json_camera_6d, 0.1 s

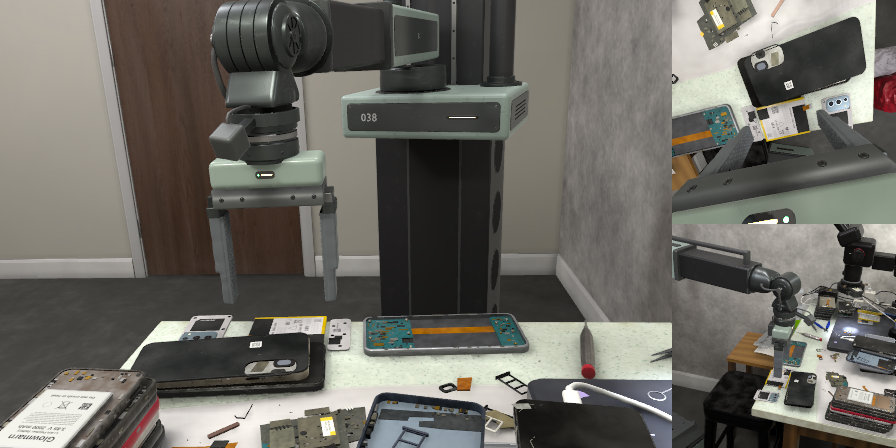R -60 69 615, 6 95 29, -100 4 7, 97. Camera 303, -5 -95 -29
{"arm": {"position": [-0.060, 0.069, 0.615], "rotation": [-0.055, 0.298, -0.953, -0.997, 0.037, 0.070], "gripper": 0.097}}

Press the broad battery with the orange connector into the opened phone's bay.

{"arm": {"position": [-0.057, 0.065, 0.627], "rotation": [-0.047, 0.297, -0.954, -0.997, 0.040, 0.061], "gripper": 0.094}}
